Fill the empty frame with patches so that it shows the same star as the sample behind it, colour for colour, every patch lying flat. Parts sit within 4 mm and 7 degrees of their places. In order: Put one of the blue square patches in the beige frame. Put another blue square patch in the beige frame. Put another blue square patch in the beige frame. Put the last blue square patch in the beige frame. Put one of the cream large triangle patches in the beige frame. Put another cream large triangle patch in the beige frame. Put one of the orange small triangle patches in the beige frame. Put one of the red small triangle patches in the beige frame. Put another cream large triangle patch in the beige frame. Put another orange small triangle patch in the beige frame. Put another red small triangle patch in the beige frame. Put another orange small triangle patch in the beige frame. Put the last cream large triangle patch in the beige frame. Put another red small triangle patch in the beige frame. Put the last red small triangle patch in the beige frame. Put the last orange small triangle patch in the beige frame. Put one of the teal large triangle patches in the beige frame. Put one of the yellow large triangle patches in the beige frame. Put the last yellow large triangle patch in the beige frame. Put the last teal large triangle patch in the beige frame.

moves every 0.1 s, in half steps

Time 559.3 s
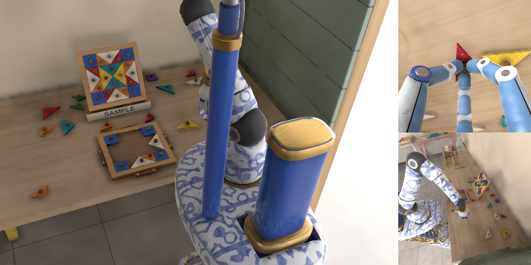C541 R517756565501600502407500536008t500489646i510506646m489506646e500629518

R401498431497436500500
R403500433497436500500
R403500433500436500500
R403500433500436500500e473494448
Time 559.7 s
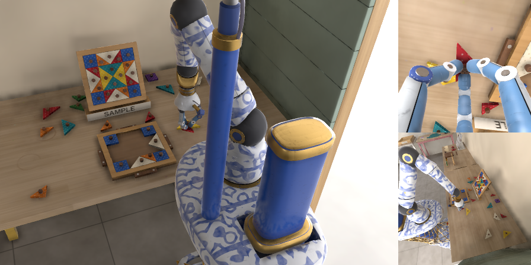C541 R495756551502600502401502488008t500489646i510506646m489506646e495625506

R404500432497436500500e472498449
R403504433497436500500e472502456
R408508437497438500500e471506464
R427514449498452501500
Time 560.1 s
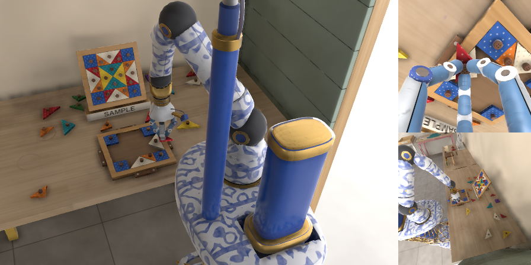C541 R476757539502600502414503449008t500489646i510506646m489506646e488626496

R452518466498470501500
R477514482498486501500
hold
hold
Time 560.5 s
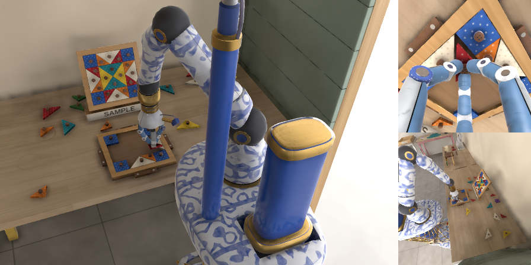C541 R467760532502600501426502432008t500489646i510506646m489506646e485628495

R501498502500500500500
hold
hold
hold
R500506500501500502500
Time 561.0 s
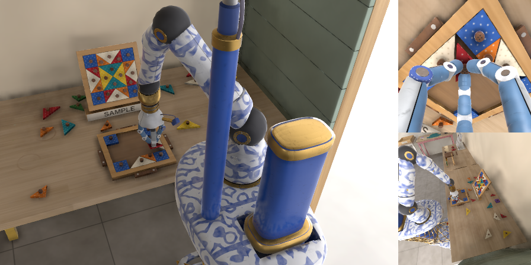C541 R467760532502600501426502432008t500489646i510506646m489506646e485628495

R500510500504500502500
R503512500504500502500
R503510500504502502500
R502510499
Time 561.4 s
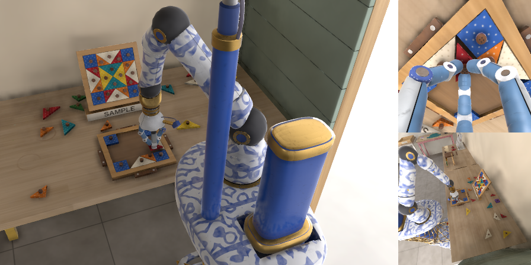C541 R467762533501600504426503433008t500489646i510506646m489506646e485628496

R500512500503500500500
R500512500
R500510500t500510494i488493493m513493492
R502510499
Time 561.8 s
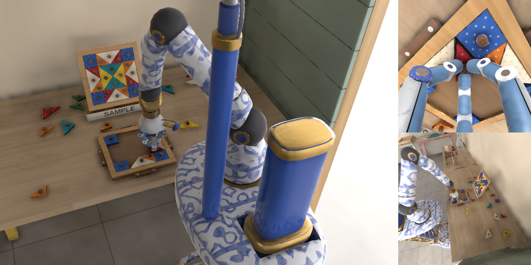C541 R467765533501600505426504433008t500489646i510506646m489506646e484630497

R504506499
R509502498
R512500499
hold
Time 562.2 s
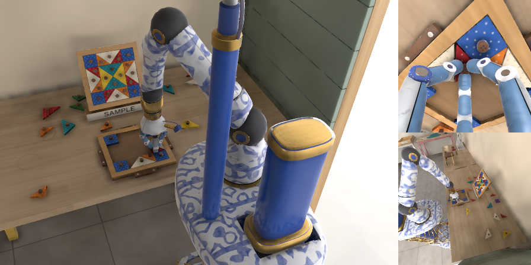C541 R469766532501600505426504433008t500489646i510506646m489506646e484630498

R503500500
hold
hold
R501500502t500507497i492495496m508495495
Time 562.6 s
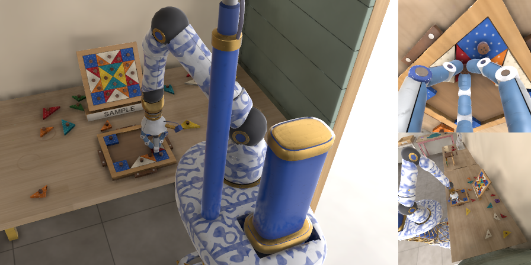C541 R469766532501600505426504433008t500489646i510506646m489506646e484630498

R501502502t500502499i498499499m502499499
Rt500499500i501500500m499500500
Rt500498500i501500500m499501500
Rt500498500i502501500m499501500
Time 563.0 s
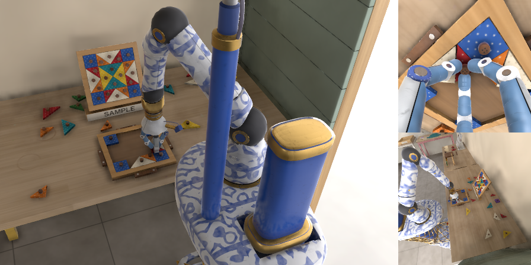C541 R469766533501600505426504433011t500487646i511507647m487507646e484630499

Rt500498500i502501500m499501500
R500496500t500493500i507504500m494503500
R500490500t500491500i508504500m493504500
R500472500i507504500
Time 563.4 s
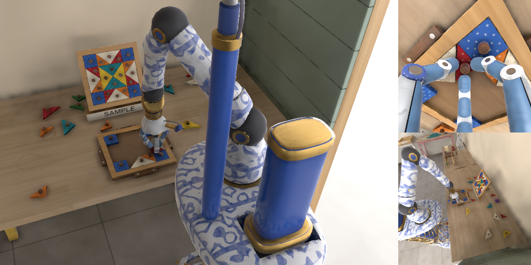C541 R469765532501600505426504433023t500481646i517510647m483510646e485630498

R502456503
R515460516500502500500t500498500
R532472536e522486506
R550486560497506500500e522496533
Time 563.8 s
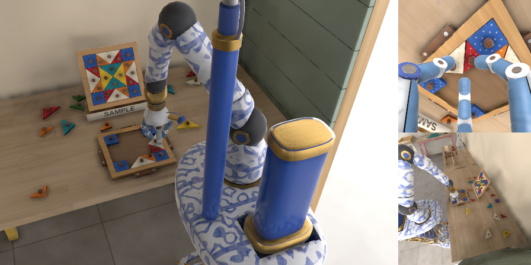C541 R473757536500600505425504434031t500476646i521512647m480512646e490625496

R566496578497508500500e526504555
R573500588498508501500e530508563
R574500589500508500500
R575500587500508500500
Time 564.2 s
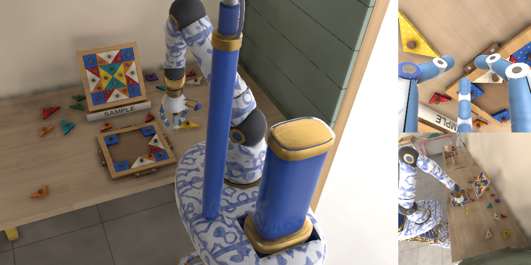C541 R486757551500600503422502438032t500476646i521512647m480512646e496626509

R574500589500508500500
R574500589500508500500
R573500588501510502500
R575500587501510502500e531526554
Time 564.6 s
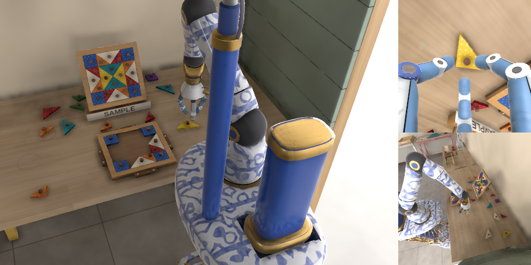C541 R504757573500600503418502443032t500476646i521512647m480512646e504630522

R574500589498508501500
R573500588500508500500
R574500589500508500500
R575500587500508500500
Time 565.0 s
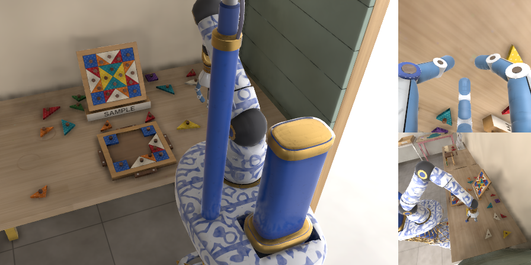C541 R521757591500600501414501448032t500476646i521512647m480512646e511638534

R575500587501508502500e536546551
R574500589501510502500
R574502589500510500500
R576508588500508500500
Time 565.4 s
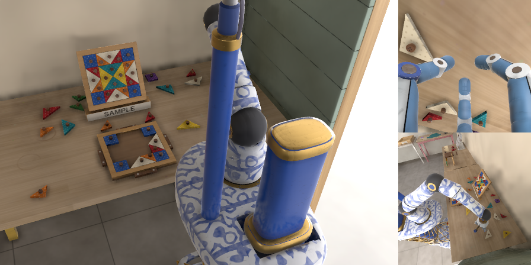C541 R535757608500600500412500453032t500476646i521512647m480512646e520649545

R572514583501508502500
R556518565503506500500
R538520544503504500500
R518514521
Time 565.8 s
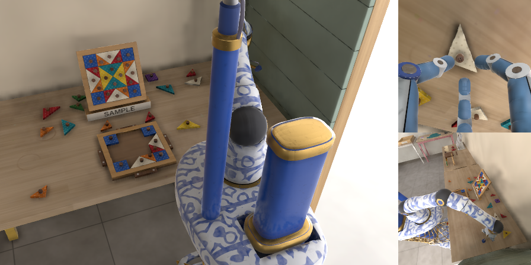C541 R550761624500600499409499458032t500476646i521512647m480512646e530664553

hold
hold
hold
R498518501t500502501i497499500m502499500
